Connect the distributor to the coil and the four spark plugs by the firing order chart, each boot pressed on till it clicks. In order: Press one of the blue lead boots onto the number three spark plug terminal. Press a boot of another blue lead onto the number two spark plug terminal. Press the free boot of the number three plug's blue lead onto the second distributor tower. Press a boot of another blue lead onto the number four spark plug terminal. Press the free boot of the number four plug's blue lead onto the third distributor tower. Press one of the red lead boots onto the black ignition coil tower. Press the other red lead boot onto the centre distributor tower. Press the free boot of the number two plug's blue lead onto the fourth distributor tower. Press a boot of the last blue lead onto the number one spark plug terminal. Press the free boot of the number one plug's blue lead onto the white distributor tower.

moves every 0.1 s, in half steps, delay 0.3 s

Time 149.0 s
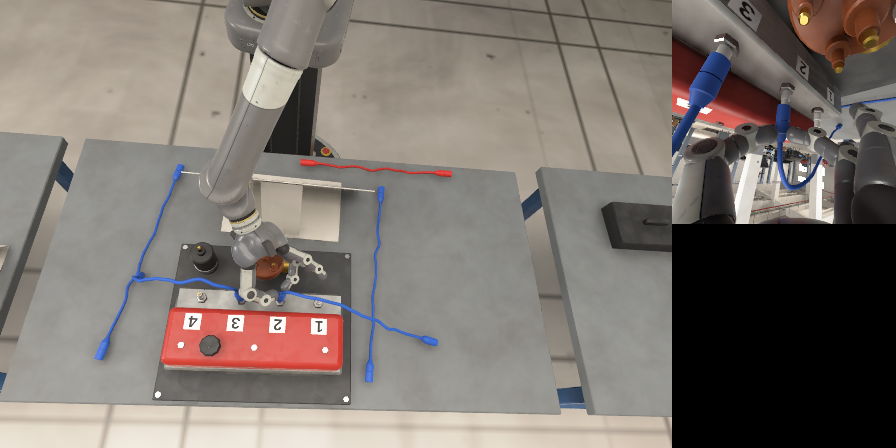C564 R493725315537573443576511564010t500480659i530594677m500513661r470595677e503598405

R496500500506512508500
R498500498
hold
hold
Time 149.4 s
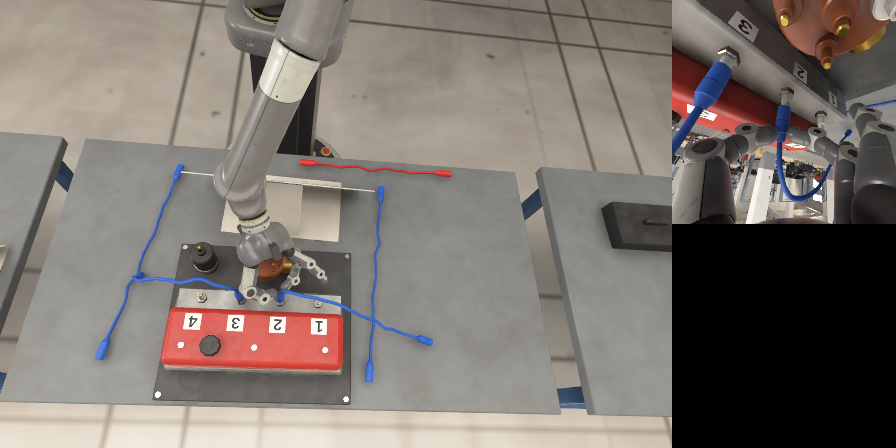C564 R493725315527579444582512556010t500480659i530594677m500513661r470595677e510596408

hold
hold
R496502500500500500500
R494504502
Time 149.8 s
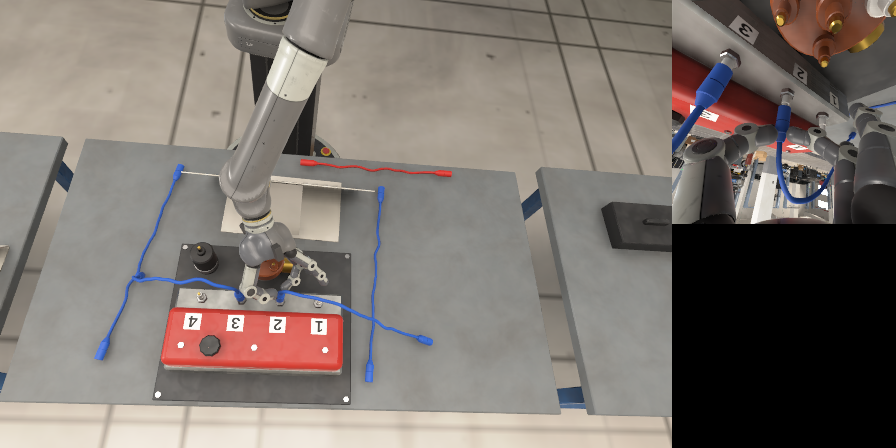C564 R493725314526579444583512555010t500480659i530594677m500513661r470595677e510596408

R494510502
R494516502
R496520502
R496522502m500470479
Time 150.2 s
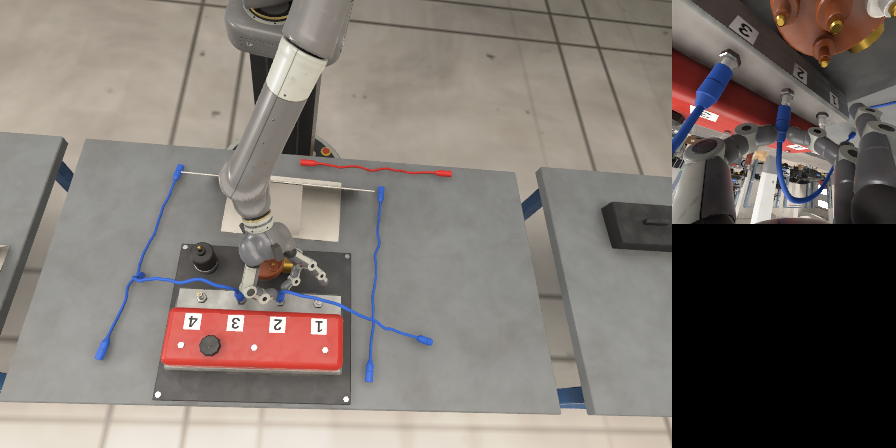C564 R493726315526579444582512555010t500480659i530594677m500513661r470595677e510597407

R496524502
R498518500
R498518500
hold
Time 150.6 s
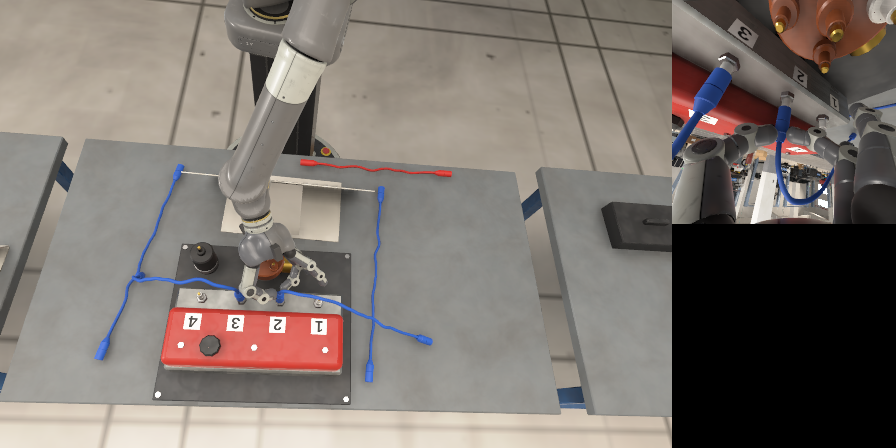C564 R492727315526579444582512555010t500480659i530594677m500513660r470595677e510598406

hold
R498506500
R498496500
R498494500
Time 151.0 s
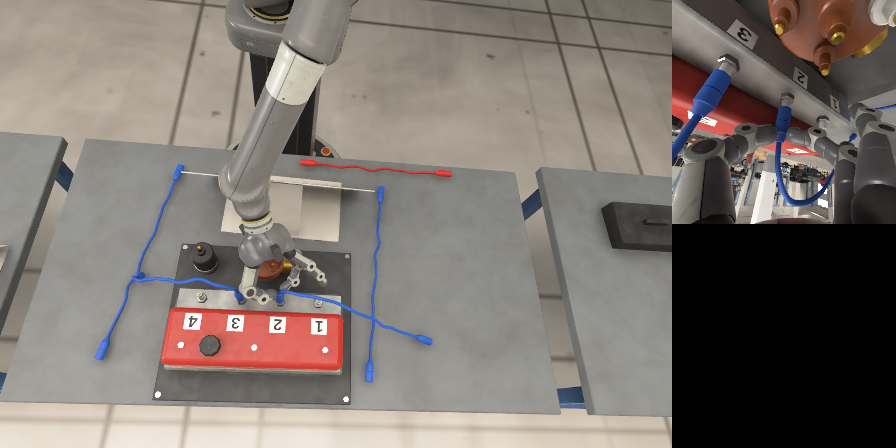C564 R492727315526578444583512555010t500480659i530594677m500513660r470595677e510598406

hold
hold
hold
hold
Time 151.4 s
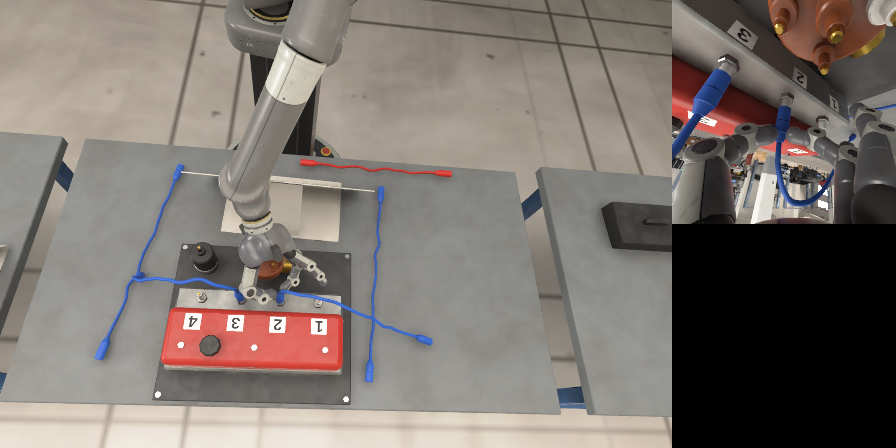C564 R492727315526579445582512555010t500480659i530594677m500513661r470595677e510597407

R496496500t500511493m500483490
Rt500501500m500499500
Rt500498500m500501500
R498496500t500497500m500503500
R500496500t500495500m500504499
R500496502t500492499i500509496m500509499r500508496
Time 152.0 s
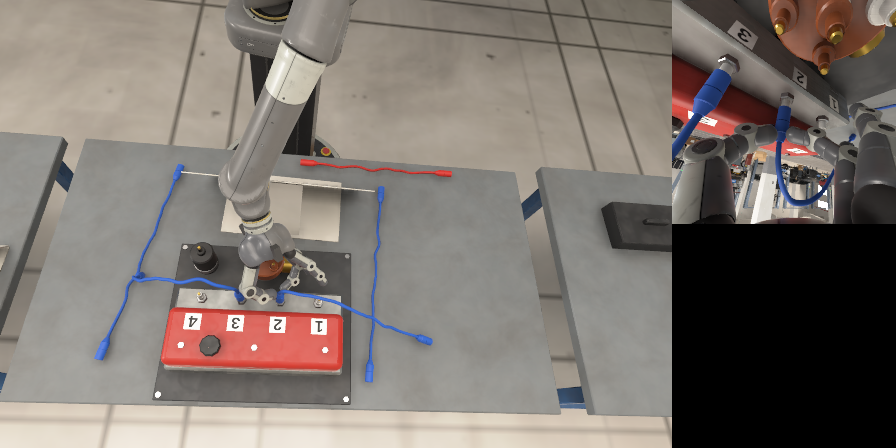C564 R492727315526579445583512555010t500480659i530594677m500513661r470595677e509597407

R500492504t500488500i500517491m500514499r500517491
R500488506t500492500i500517490r500519489
R500492504t500496499i500515490r500516490
R500498502i500514490r500511492
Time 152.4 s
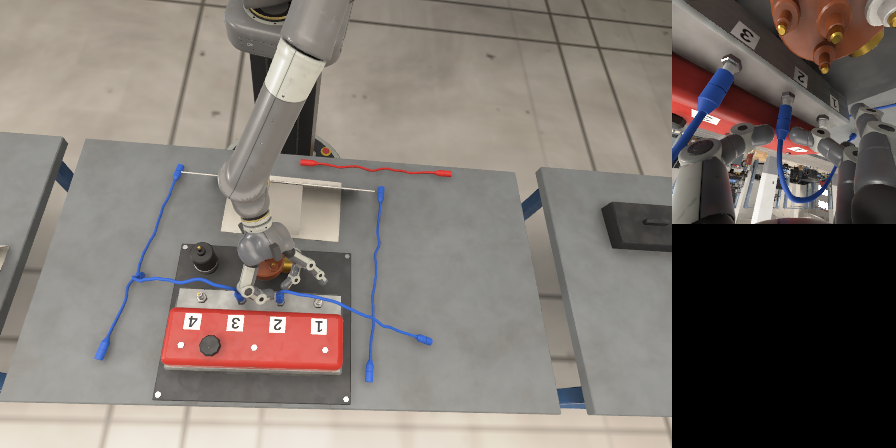C564 R492726315526579444583512555025t500473659i530602673m500521660r470602673e509596408

Ri500512490r500510492
Ri500508493r500507493
R498494502i500503497r500505495
R494472512i500505496r500503497
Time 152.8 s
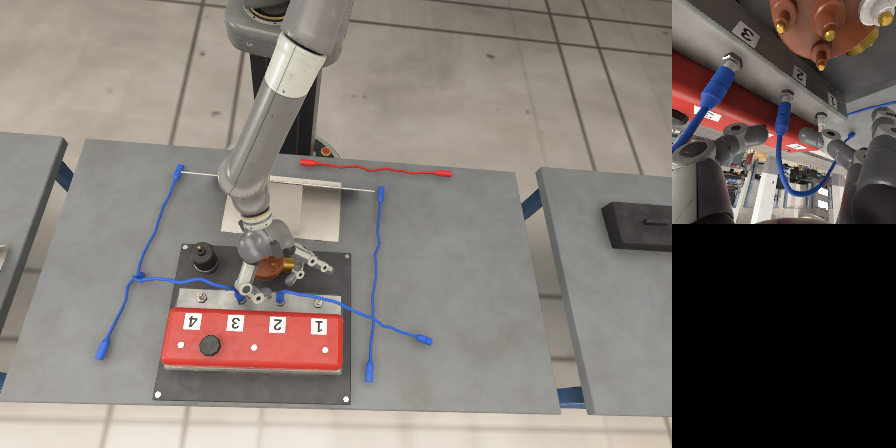C564 R492725316526579444583512555037t500469658i530621660m500529660r470619662e509595408

R489446522500504500500i500505496r500505496
R489420528498512500500i500505496
R491404528496520502500
R496396514494534502500r500501499e513430588
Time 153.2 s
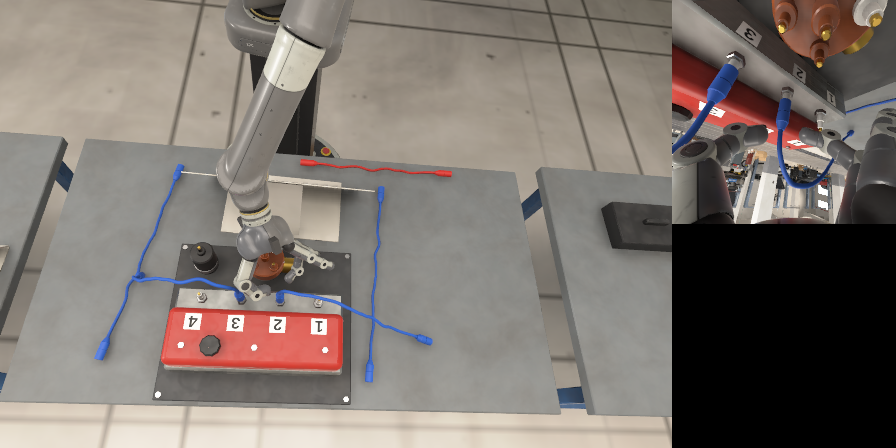C564 R491719318525579444583512554037t500468658i530623659m500529660r470621661e509590412

R500398500492548498500e521442589
R504416486490556496500e522460571
R501434476490560496500
R497450470490560494500
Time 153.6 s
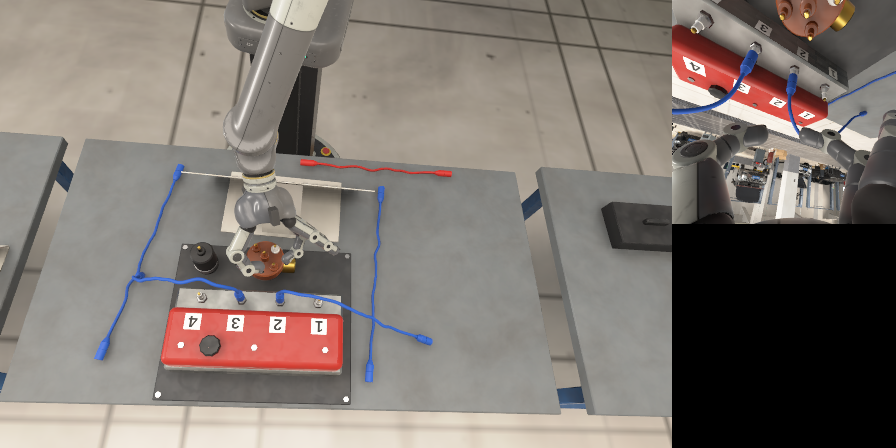C564 R489697321510576436594514531037t500468658i530625657m500529660r470625657e511575430

R491458470490558494500
R479464475492558492500
R463466479494560490500
R440470486494560488500
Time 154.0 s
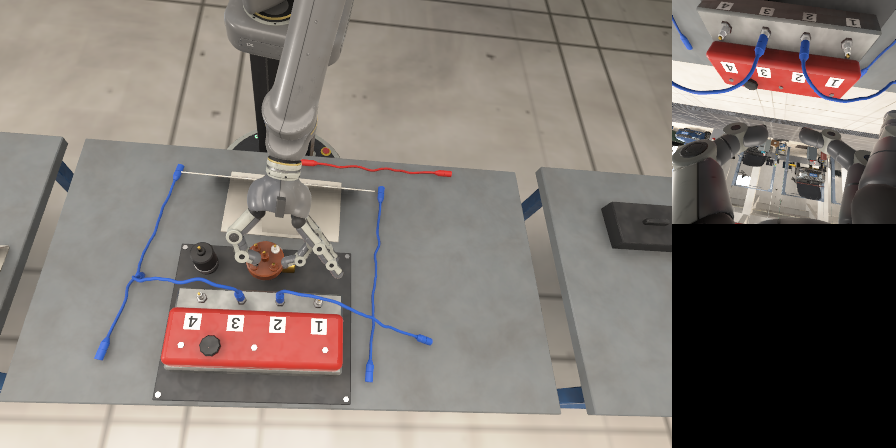C564 R487685316484571432599510487037t500469658i530625657m500529660r470624657e513571437

R424476494496558488500
R408484505500556488500
R394490511504558486500
R393500518505558484500
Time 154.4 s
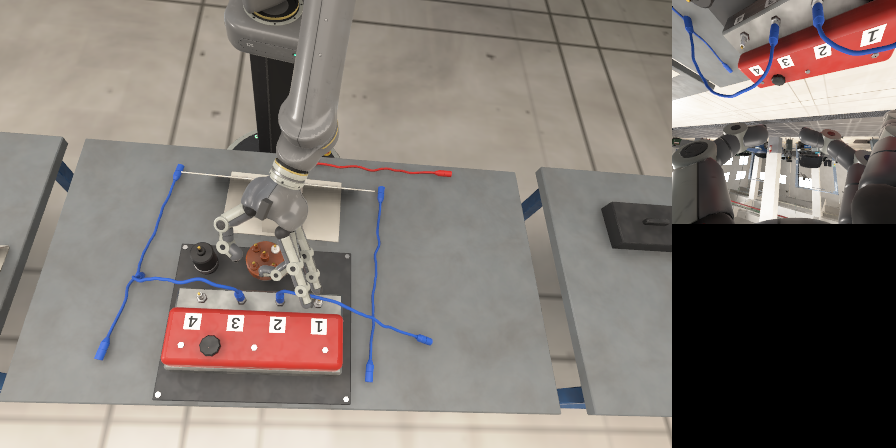C564 R475678313461571441583500445037t500469658i530625657m500529660r470624657e510572434

R399508519505556482500
R413514519505552478500
R423518519507552476500
R434526516507550472500
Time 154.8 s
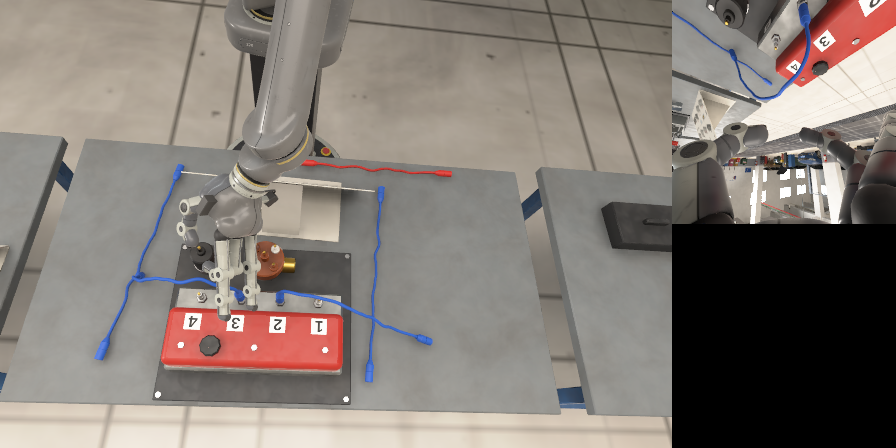C564 R452678317449578464551494414037t500469658i530625657m500529660r470624657e502574427

R446532514505548468500
R450534514503546462500
R452540514503544460500
R452546514501542458500
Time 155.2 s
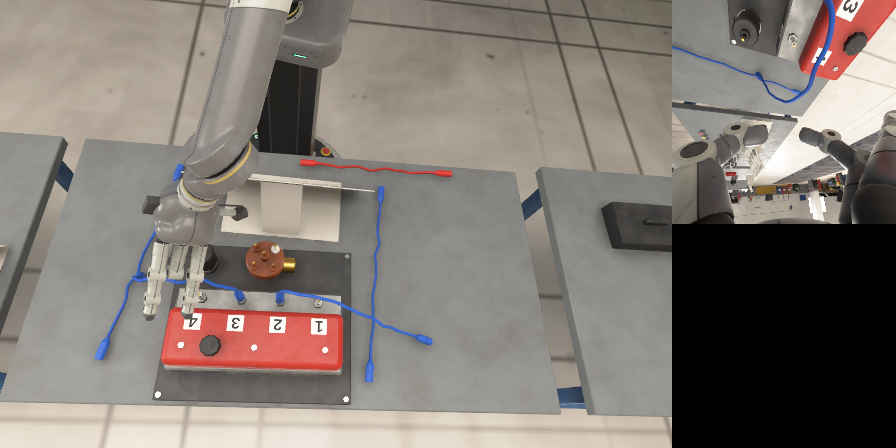C564 R437684322457589486513491401037t500469658i530625657m500529660r470624657e490579417

R456552511497542458500
R454558513495542458500
R450564516493542458500
R446570516491544458500
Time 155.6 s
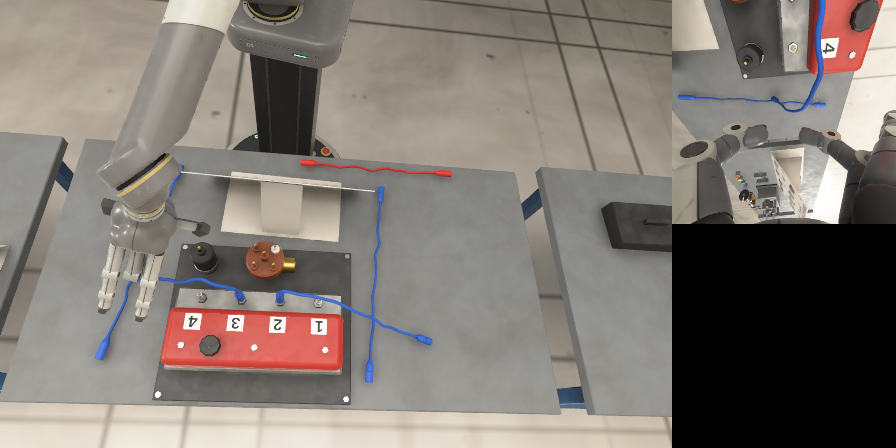C564 R428694325484599497477493403037t500469658i530625657m500529660r470624657e474586410

R444578516491544460500
R440588516489544462500
R441598518485546464500
R445604518485542472500
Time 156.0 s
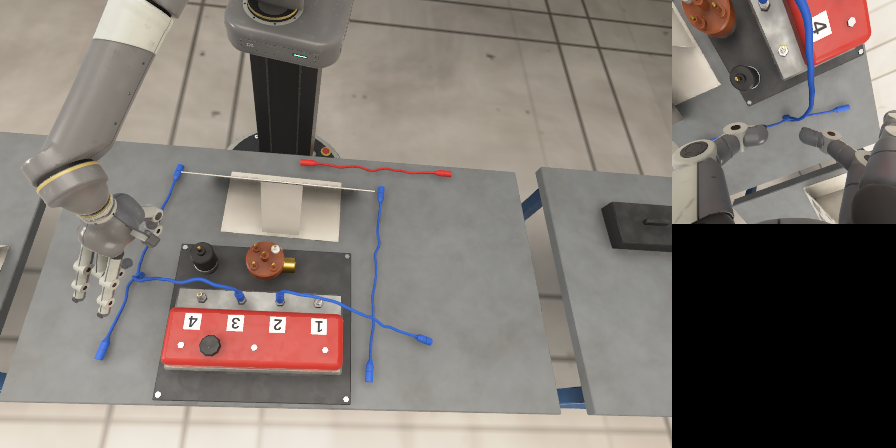C564 R418709328513599492446500416037t500469658i530625657m500529660r470624657e455594407

R452602514485536478500
R470588507488526486500
R482570505492518494500
R494550502496510498500
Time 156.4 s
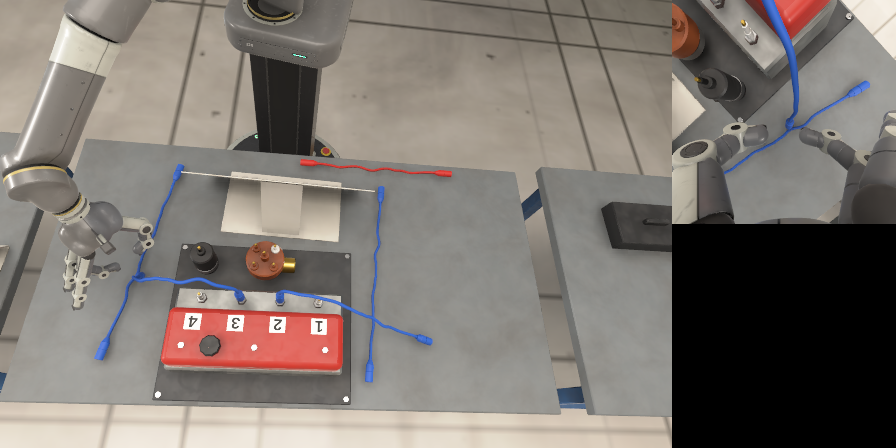C564 R406731330530593476423508436037t500469658i530625657m500529660r470624657e435607408

R500536500
R500518498
hold
R500500502
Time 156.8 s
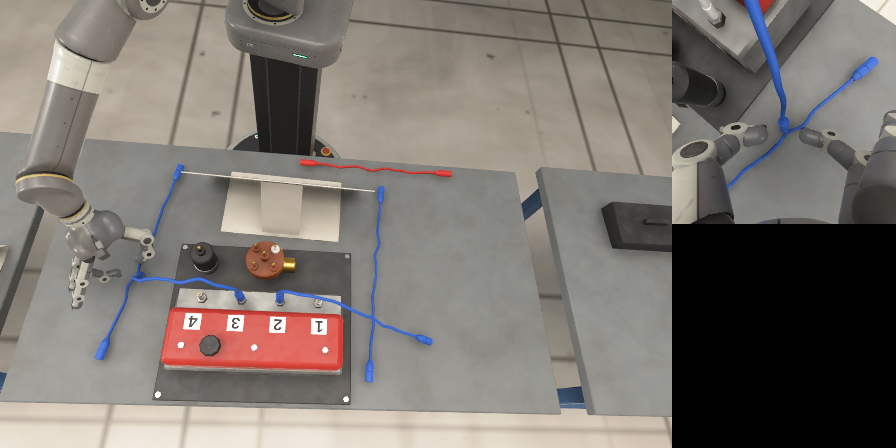C564 R404742330531590470418509443037t500469658i530625657m500529660r470624657e430614408

hold
hold
hold
R504512498498490500500
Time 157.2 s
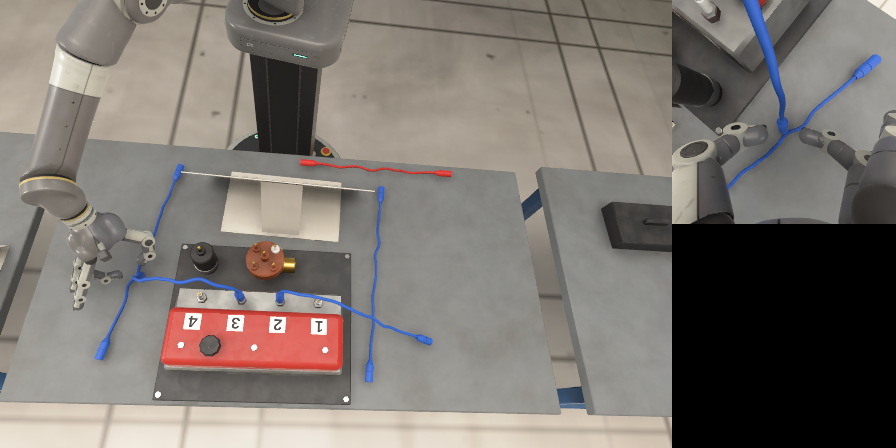C564 R404743331530591470418508443037t500469658i530625657m500529660r470624657e430614408

R506524496496482498500
R506532494496480498500
R506532494496480498500
R508528494
R506522494498496500500
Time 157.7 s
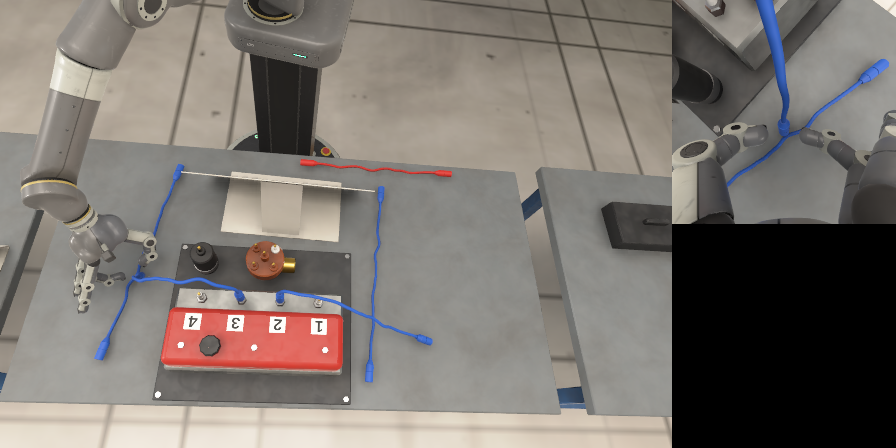C564 R405747330533590472424508436037t500469658i530625657m500529660r470624657e427620407

R504512498
hold
hold
hold
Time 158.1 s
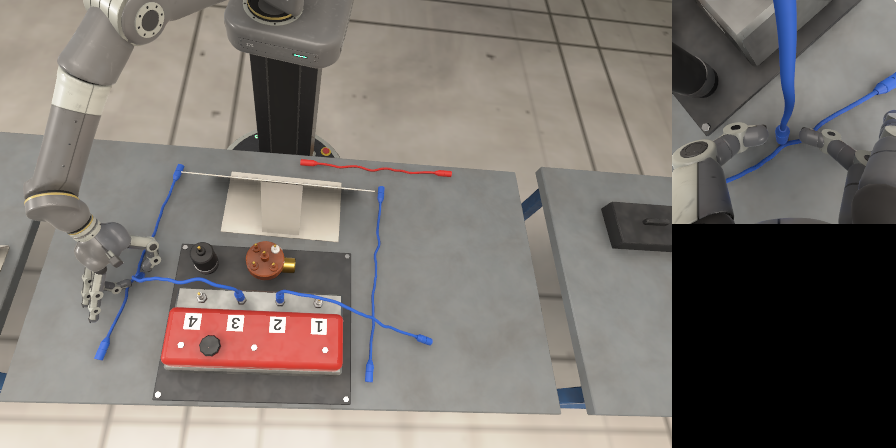C564 R406753329536589473429507430037t500469658i530625657m500529660r470624657e426625406

Rt500504500m500496500
Rt500505500m500495500
Rt500505500m500495500
Rt500504500m500495500
Rm500495500
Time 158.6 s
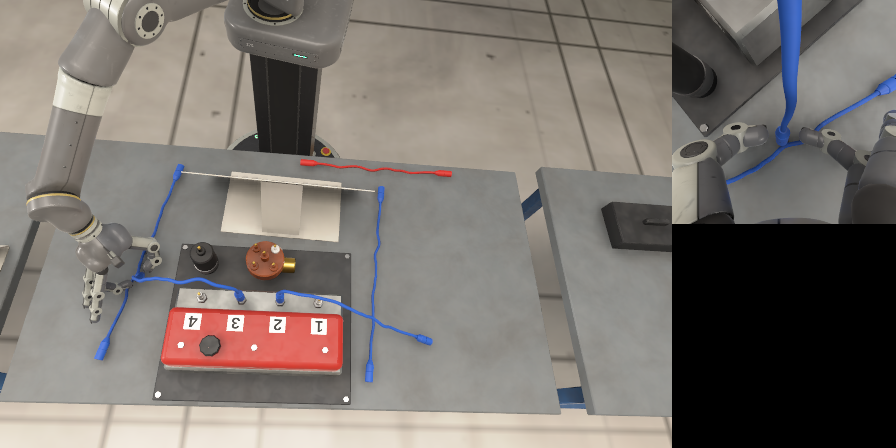C564 R406753329536589473429507430034t500470658i530625657m500527660r470624657e426624406

Rt500502500m500495500
Rt500503500m500495500
Rt500504500m500495500
Rt500504500m500495500
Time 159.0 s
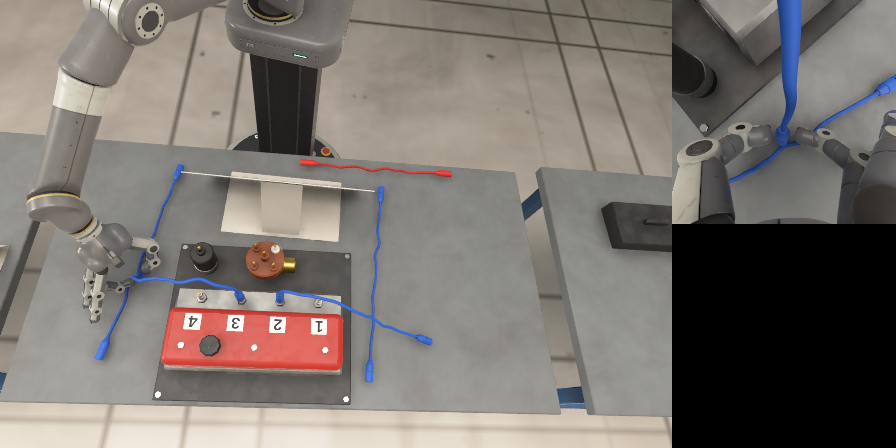C564 R406753329536589473429507430024t500474658i530625657m500521660r470624657e426624406

Rt500504500m500495500
Rt500504500m500495500
Rt500503498i500498501m500495497r500499501
Rt500510494i500495505m500484490r500496504
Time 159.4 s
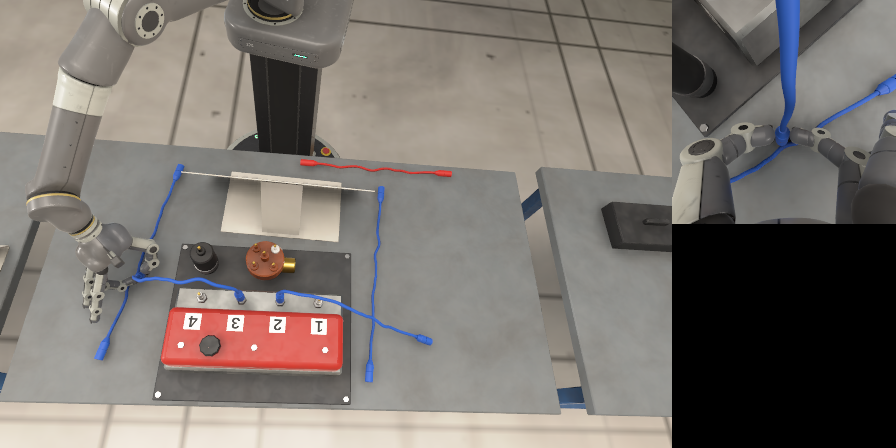C564 R406753329536589473429507430015t500477658i530625657m500516660r470624657e426624406

Rt500516489i500493506m500474481r500493506
Rt500517489i500492506m500473481r500492507
Rt500519489i500492506m500471480r500490507
Ri500492506r500493505
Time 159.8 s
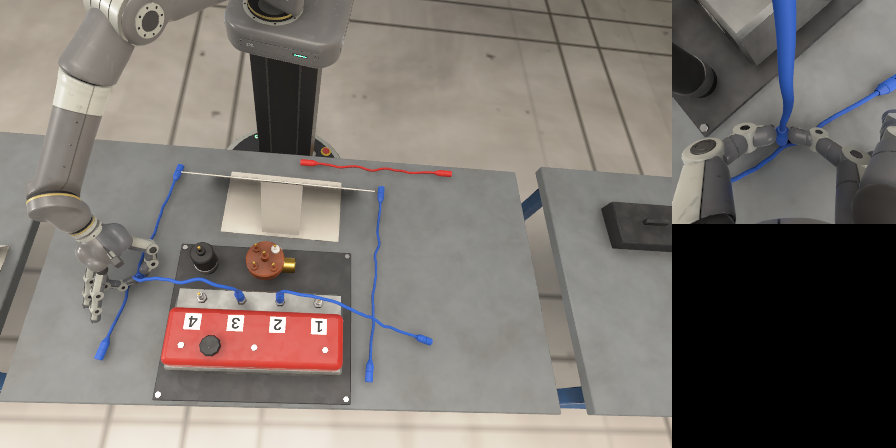C564 R406753329536589473429507430012t500479658i530622659m500514660r470623659e426624406

Ri500492505r500494504
Ri500492505r500492505
R500496500i500492505
R502474498i500492505r500493504e512480500
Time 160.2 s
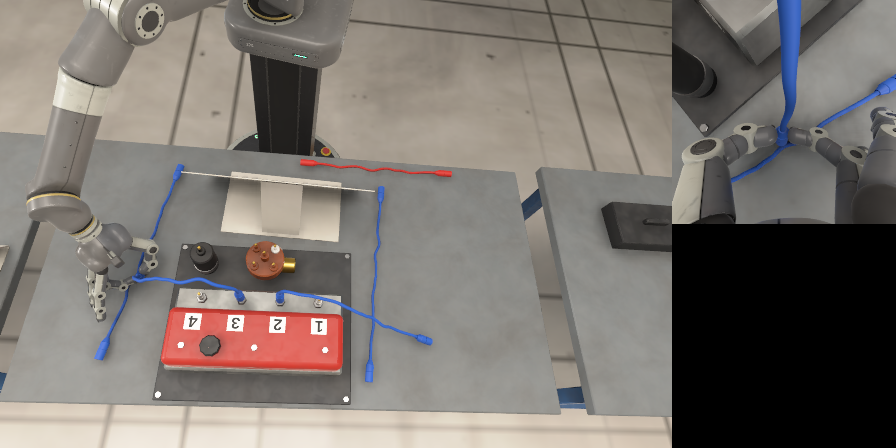C564 R406753329536589473429507430011t500480658i530613666m500515660r470611668e426624406

R508448500498502500500i500492505r500495503
R520428499496508502500i500493504r500495502
R532424499494512502500
R546430496492516504500
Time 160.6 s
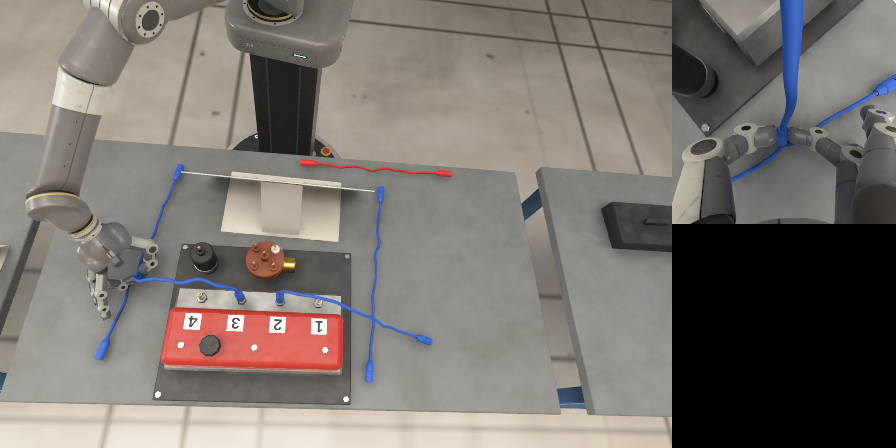C564 R406749328536589472429507430011t500480658i530603673m500515660r470603672e428620407

R558442496490522504500r500496502
R570452494488526504500
R580458493488530504500
R592460493490536504500
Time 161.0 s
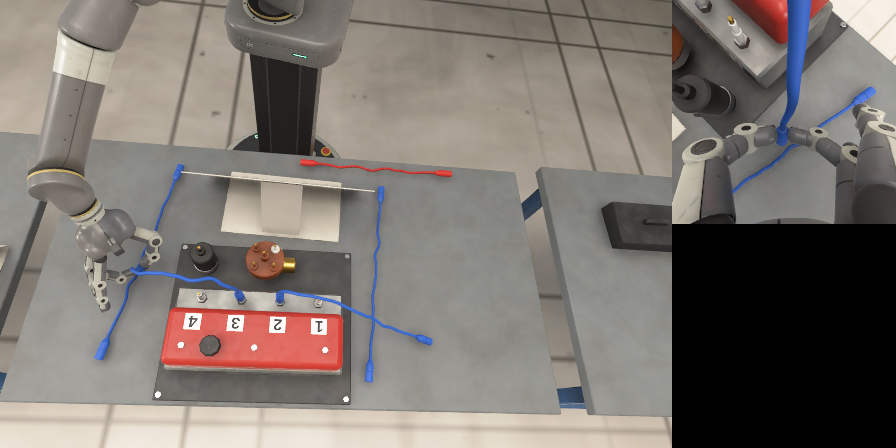C564 R414733328530588463421501438011t500480658i530598675m500515660r470599674e435601412

R604458491492540504500
R610460492494542504500
R610466496498542504500
R610472502504540502500
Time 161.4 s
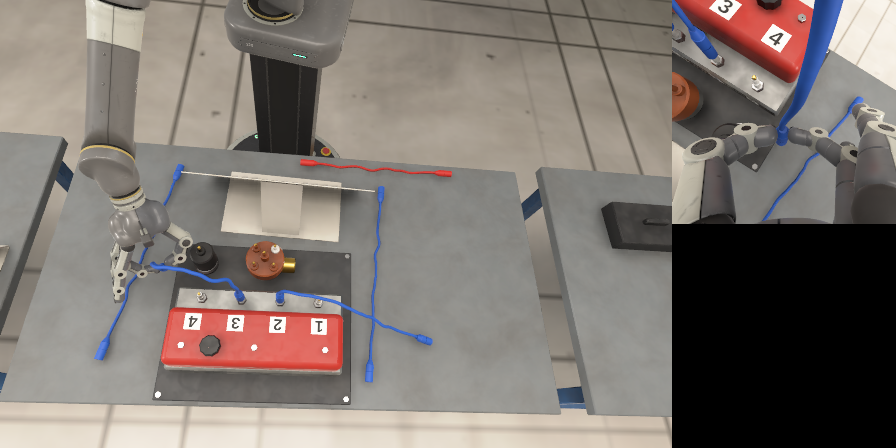C564 R433724326516585450408494460011t500480658i530597676m500515660r470596676e445586419

R614476506506540502500e574476498
R620482512506538502500e572482496
R617488520508536500500e570490492
R605496515510532498500e555502482
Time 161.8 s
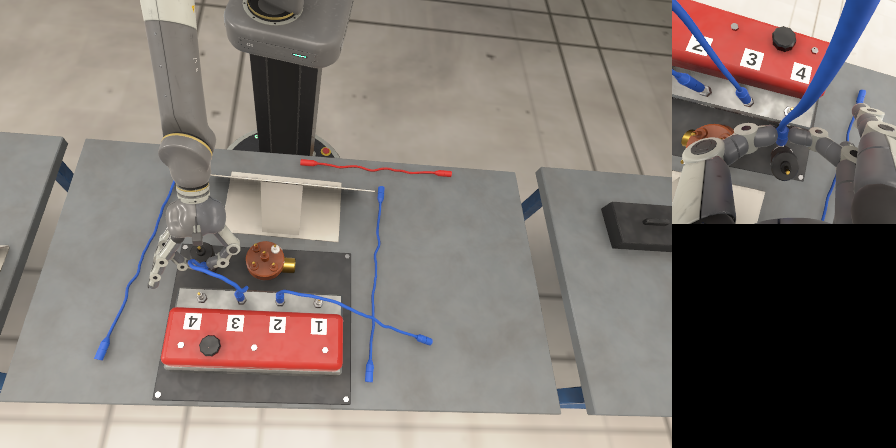C564 R456716325497585448401492491011t500480658i530597676m500515660r470595676e457579422

R592510509512526496500
R560530500510518496500
R526542493506508498500
R504538494
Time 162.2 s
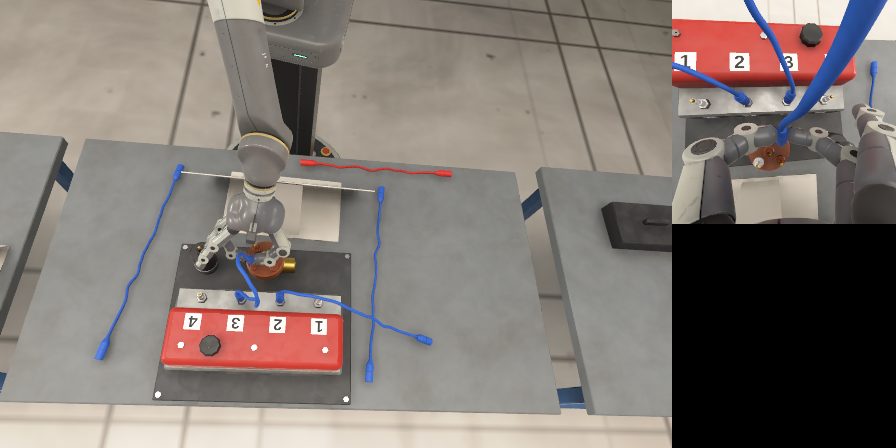C564 R480715329486589456402492517011t500480658i530597676m500515660r470595676e469578418

R500526496500500500500
R502514498
R500504498
hold
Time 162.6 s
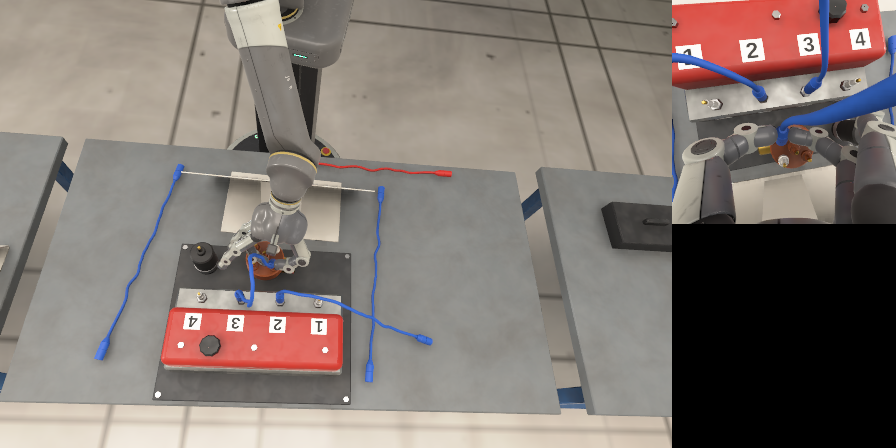C564 R486722329484590460403493523011t500480658i530597676m500515660r470595676e471584413

hold
hold
hold
hold
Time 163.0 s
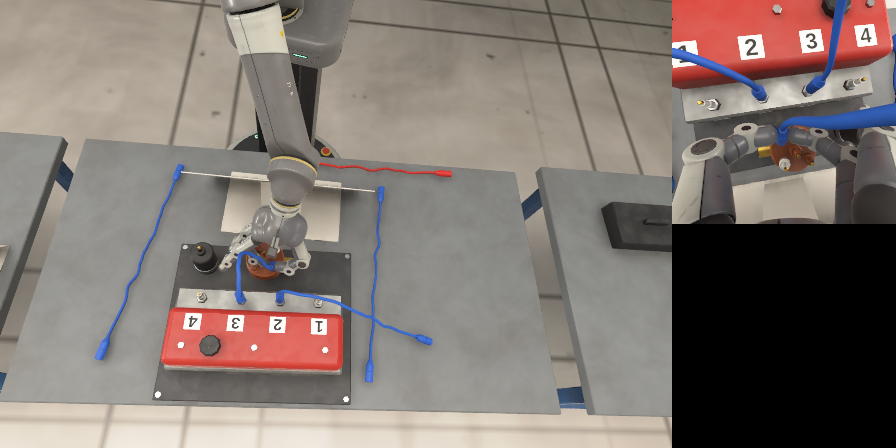C564 R486724328484590460403493523011t500480658i530597676m500515660r470595676e471584412

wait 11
Rt500518489i500499500m500470478r500499500
hold
hold
Ri500498500
hold
hold
R500510504
R500520510
R500522510
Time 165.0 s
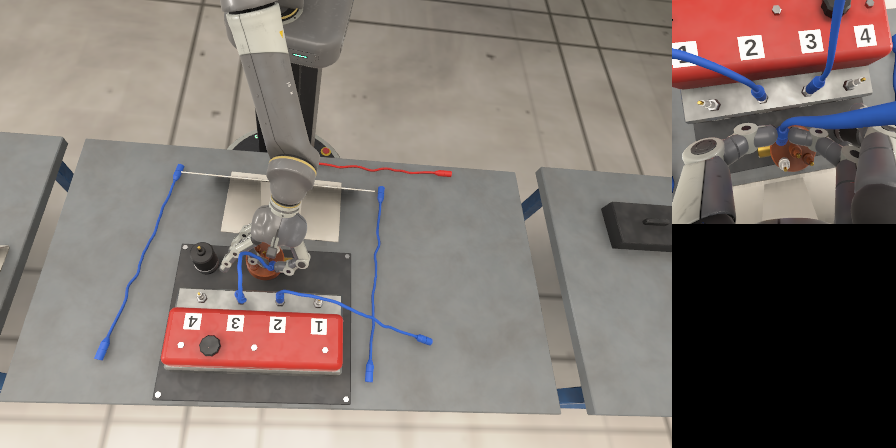C564 R486724328484590460403493523011t500480658i530594676m500515660r470594676e471584412

R500516508
R500508510
R500502512
R502500514
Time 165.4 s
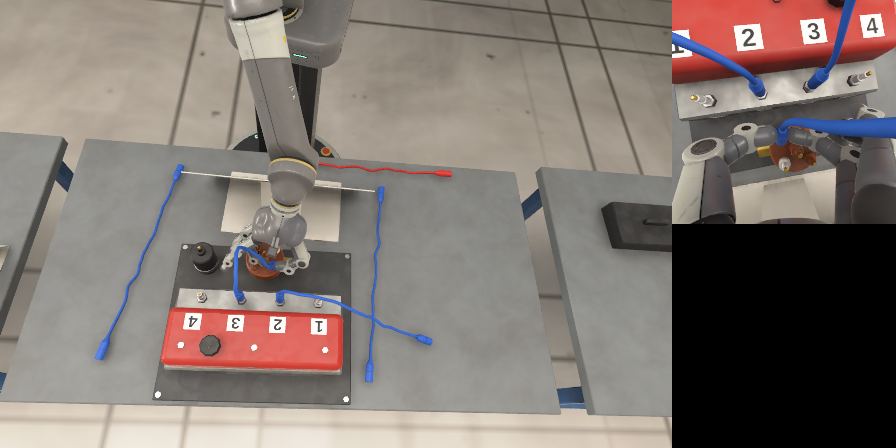C564 R486728330484590460403493523011t500480658i530594676m500515660r470594676e473585411

R503500516
R501502518
R501502516
R500504512
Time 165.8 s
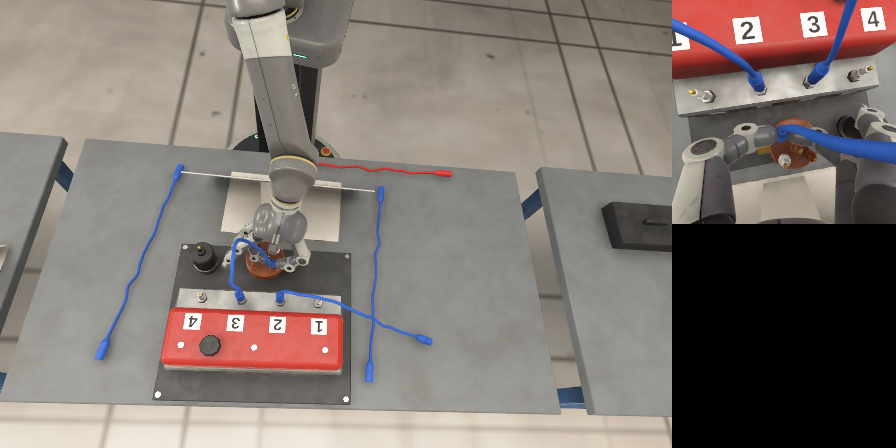C564 R487728332484590460403493523011t500480658i530594676m500514660r470594676e474584412

R500506508t500520488m500470479
hold
hold
R498502502
